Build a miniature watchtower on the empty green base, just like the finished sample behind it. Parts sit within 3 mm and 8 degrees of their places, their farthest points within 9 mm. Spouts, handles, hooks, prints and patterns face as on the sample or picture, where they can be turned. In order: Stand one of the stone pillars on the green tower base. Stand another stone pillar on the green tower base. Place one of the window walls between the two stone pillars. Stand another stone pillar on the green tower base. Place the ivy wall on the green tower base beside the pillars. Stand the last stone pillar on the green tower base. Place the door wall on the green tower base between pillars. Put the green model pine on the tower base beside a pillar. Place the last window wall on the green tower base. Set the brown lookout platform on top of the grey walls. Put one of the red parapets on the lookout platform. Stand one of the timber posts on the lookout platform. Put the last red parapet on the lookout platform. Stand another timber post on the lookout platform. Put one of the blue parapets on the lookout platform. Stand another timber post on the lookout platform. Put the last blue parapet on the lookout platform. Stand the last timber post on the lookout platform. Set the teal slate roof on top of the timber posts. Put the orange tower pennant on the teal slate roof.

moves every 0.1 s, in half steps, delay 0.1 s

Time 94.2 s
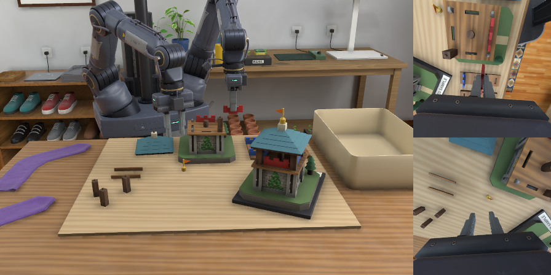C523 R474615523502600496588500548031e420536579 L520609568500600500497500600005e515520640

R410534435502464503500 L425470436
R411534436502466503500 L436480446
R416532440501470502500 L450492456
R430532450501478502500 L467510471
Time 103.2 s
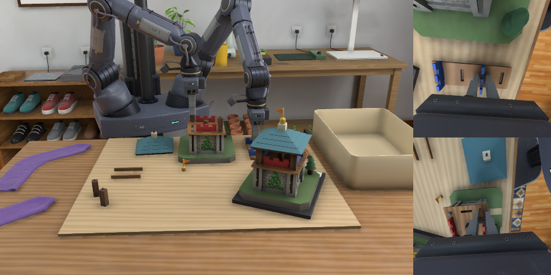C523 R488614572501600499497501600015e419525593 L543643577500600500497500600016e528531632

R499510503
R497512502
R497512502
hold
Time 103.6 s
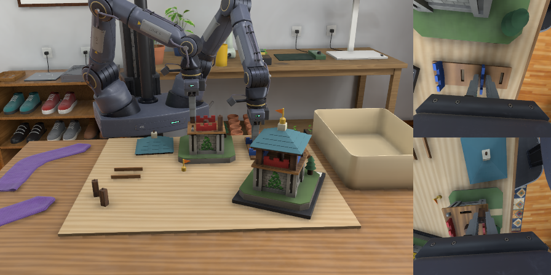C523 R488615572501600498497502600015e419525593 L542642577500600500497500600016e527531632

R497506502
R497500502
hold
R497500502
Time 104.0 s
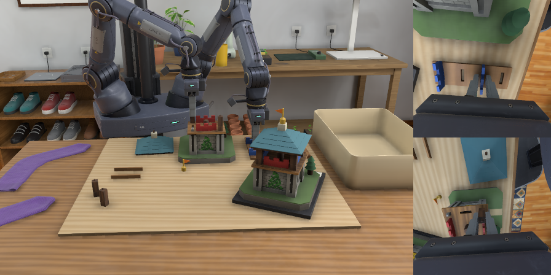C523 R488615572501600499497501600015e419525593 L543643577500600500497500600016e528531632

hold
hold
R497500502500500500511 L498500501502500499484
hold
L497502502500500500500
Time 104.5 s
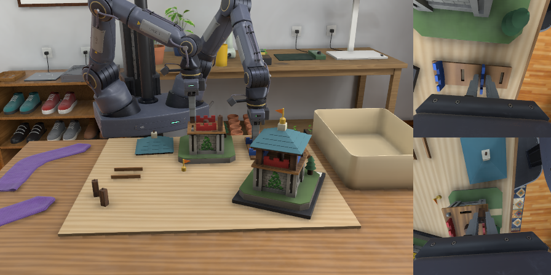C523 R488615572501600499497501600015e419525593 L543642577500600500497500600016e527531632

hold
hold
hold
hold
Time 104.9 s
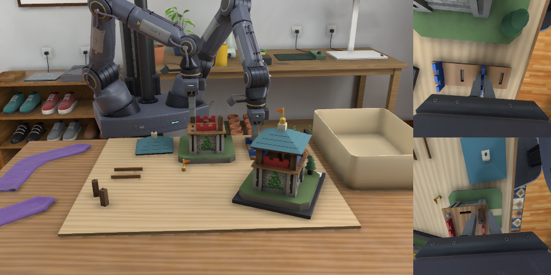C523 R488615572501600499497501600026e419525593 L542643577500600500497500600005e527531632

hold
R498488501 L498496501
R498464501 L498488501
R494452494 L498472501
R485456481499502498500 L498454501
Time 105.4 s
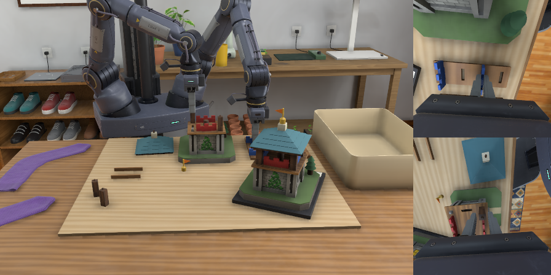C523 R488611572501600499497501600026e418524593 L542641577500600500497500600005e527530632

R471474459501504497500 L489432498500510500500
R455494434501508494500 L474414493500528500500
R443512416500510493500 L454408487500544500500
R438522409499512491500 L430418481500558500500
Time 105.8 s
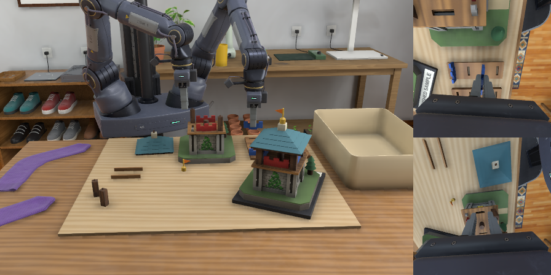C523 R481605561504600499502501600026e412523592 L539624576500600500512500599005e525525639

R439526406500512488500 L418432477502566499500
R438528404500514488500 L409440473500572500500
R441528405498516489500 L406448473500574500500
R442526407497516488500 L407456475500574500500
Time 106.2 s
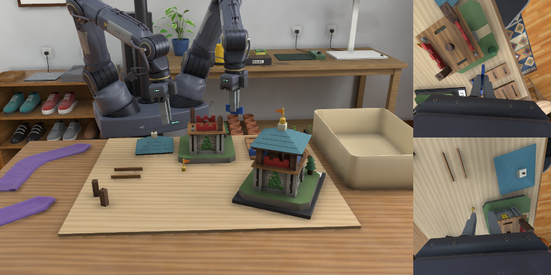C523 R468610540511599498511500599026e403525586 L521609570500600500559500581005e520521643

R439528406498516487500 L403462472500574500500
R439528406497516488500 L399466473500572500500
R441526405497516488500 L404476474501564502500
R440526403497516488500 L415490476501552502500
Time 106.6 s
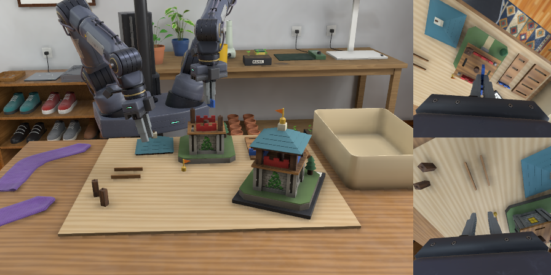C523 R455616519520598495523500597026e397531579 L500601564500600500593500538005e516521639

R442526407495514489500 L441514483500538500500
R441526405496514491500 L463536491500530500500
R443524408496514491500 L482552498498522501500
R444524414497512492500 L496556501498516501500e510516482
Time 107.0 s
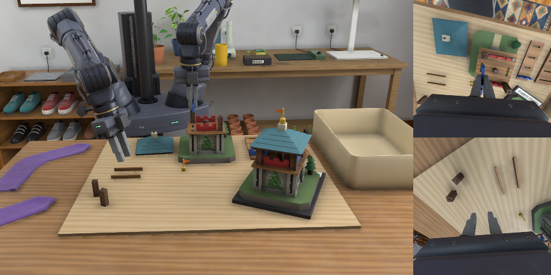C523 R442622498527596491534500594026e392540571 L488605560500600500599500511005e512524632

R451524425496508493500 L501550504500510500500
R464524445497506495500 L501534502
R475524461 L501522502
R487522480497502499500 L502512503
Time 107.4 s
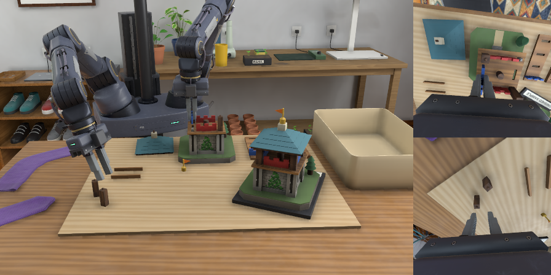C523 R432627483531594487540499592026e389552563 L488614560500600500600500505005e513526628

R495516492497502499500 L502508503
R497510499
R499506503 L501504502
R501504504
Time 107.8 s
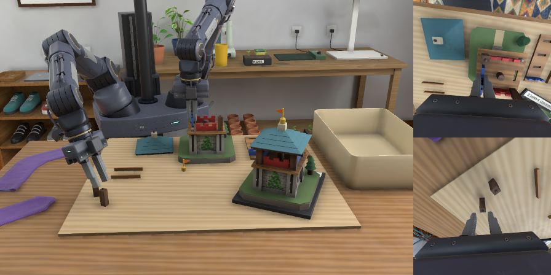C523 R431630481531594486540500591026e389555561 L488615560500600500600500505005e513527628

R501502502
R501502502
hold
hold
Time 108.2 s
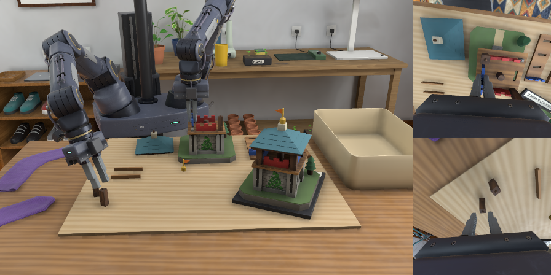C523 R431630481531594486540500591026e389555561 L488615560500600500600500505005e513527628

hold
hold
L501502504
R502500503 L503502505
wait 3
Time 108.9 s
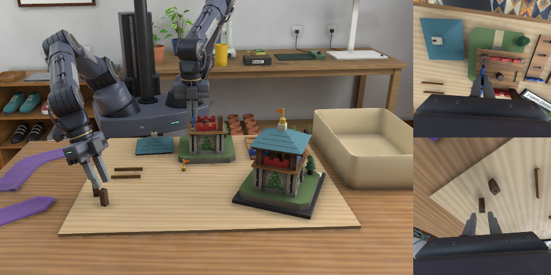C523 R431630481531594486540500591026e389555561 L488616560500600500600500505005e514527628

R504508502 L499514503497504499500
R507516503 L499526506496506501500
R505528504 L501526504496504501500
R501532504 L501518504
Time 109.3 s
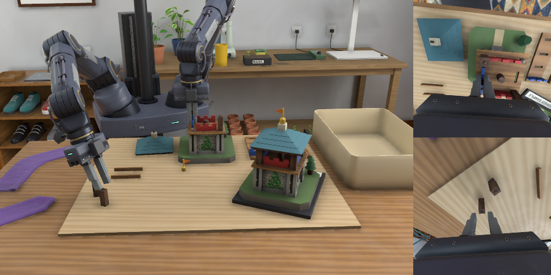C523 R432632481531594486540500591026e389556560 L488618561500600499600500503005e514527628

R499530503 L501516502
R501520502 L499514503
R501512502
R501508502 L501514504
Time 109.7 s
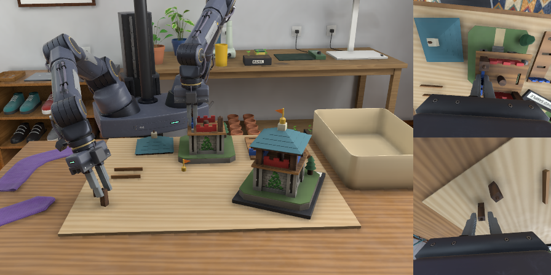C523 R432637481531594486540500591026e389558559 L488620561500600498600500502005e514527627

hold
hold
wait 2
L501516504
L502518503
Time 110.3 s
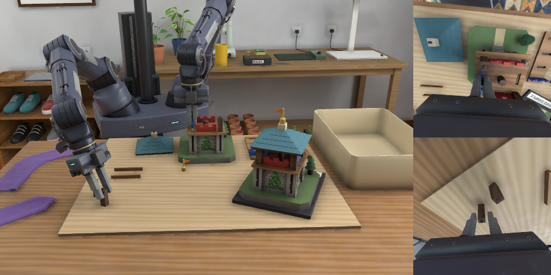C523 R432639481531594486540500591026e389559559 L488620561500600498600500502005e514527627

L502520503
hold
L501518504
L501514504
L501510504
R499500503 L501508504
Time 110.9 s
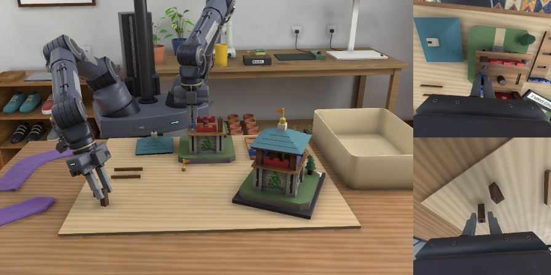C523 R432639481531594486540500591026e389559559 L488620561500600498600500502005e514527627

R499500503
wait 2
L501514504
L501520504
L501524504
L502526503
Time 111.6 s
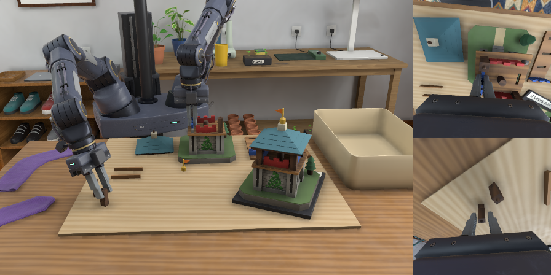C523 R432638481531594486540500591026e389559559 L488620561500600497600500502005e514527627

hold
L502524503
L501518504
L501510504
L501508504
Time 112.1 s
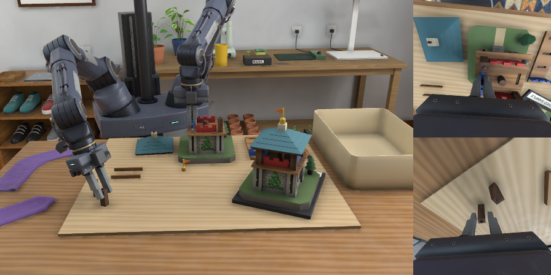C523 R432639481531594486540500591026e389559559 L488620561500600497600500502005e514527627

hold
hold
hold
L501516504
L501524504
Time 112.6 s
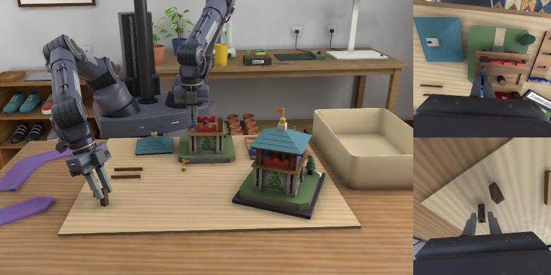C523 R432638481531594486540500591026e389559559 L488620561500600497600500502005e514527628

L501530504
L502532503
L502534503
L502530503
